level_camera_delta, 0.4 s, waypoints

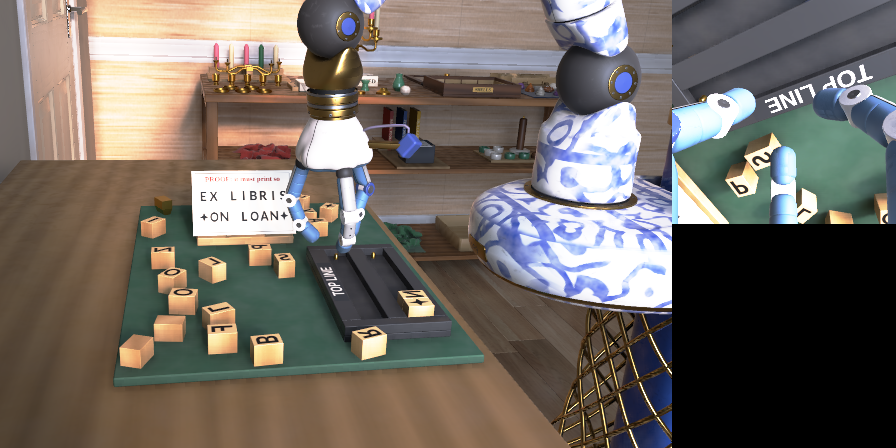R 13 293 845, 7 100 6, -67 9 -74, 42, tips 0 -29 146, 25 15 146, -25 14 146. Base. Camera 377, 1 32 95, 100 -5 0

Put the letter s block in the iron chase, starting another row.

R456506538505554493499t500501500i500499500m500500500 B500500500
